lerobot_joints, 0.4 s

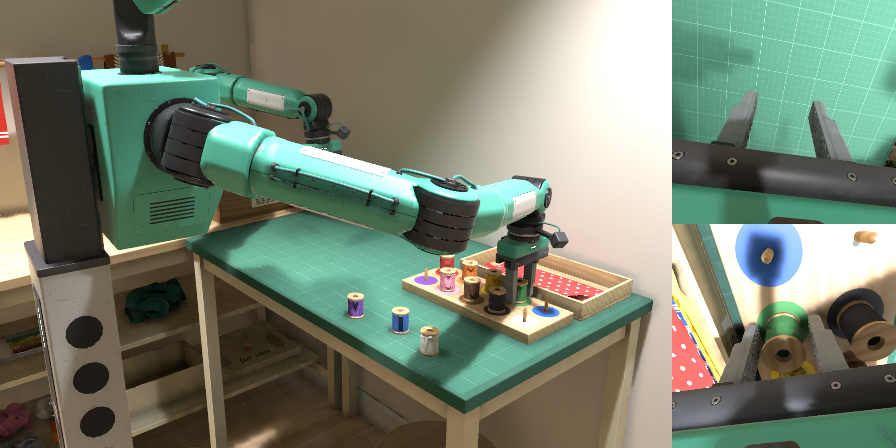R joints 70 50 -79 76 -101 83 -71, 670 -403 842, -1 0 -100, -99 -12 1, 46. L joints 94 45 -98 112 -88 75 -16, 536 156 960, 2 -15 -99, -99 -12 0, 50. Torso joints 634. Base. Camera -277 -1254 1395, 49 81 -31, 85 -52 -2
{"right_j1.pos": 70.2, "right_j2.pos": 49.8, "right_j3.pos": -79.2, "right_j4.pos": 75.8, "right_j5.pos": -101.1, "right_j6.pos": 82.7, "right_j7.pos": -71.4, "right_grip.pos": 41, "left_j1.pos": 93.6, "left_j2.pos": 44.9, "left_j3.pos": -98.5, "left_j4.pos": 112.3, "left_j5.pos": -87.7, "left_j6.pos": 75.3, "left_j7.pos": -16.4, "left_grip.pos": 45, "t1.pos": 633.9, "forward.pos": 0.0, "left.pos": 0.0, "turn_left.pos": 0.0}

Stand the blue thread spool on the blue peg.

{"right_j1.pos": 70.8, "right_j2.pos": 50.1, "right_j3.pos": -79.0, "right_j4.pos": 76.3, "right_j5.pos": -100.8, "right_j6.pos": 83.5, "right_j7.pos": -71.3, "right_grip.pos": 43, "left_j1.pos": 93.7, "left_j2.pos": 44.9, "left_j3.pos": -98.5, "left_j4.pos": 112.3, "left_j5.pos": -87.7, "left_j6.pos": 75.3, "left_j7.pos": -16.4, "left_grip.pos": 45, "t1.pos": 633.9, "forward.pos": -0.1, "left.pos": -0.1, "turn_left.pos": 0.0}
